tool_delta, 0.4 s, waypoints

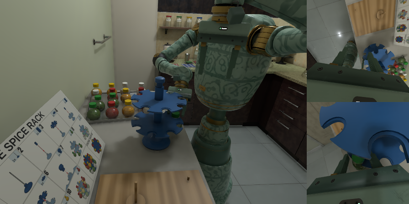R 120 383 714, -20 66 -72, -96 -1 27, 55. L 169 119 461, -1 100 0, -93 -1 37, 60. Base. Camera 510, 2 42 91, 100 -4 0

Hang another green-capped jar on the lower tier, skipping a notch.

R494508463498500501500 L500500500 B500500500
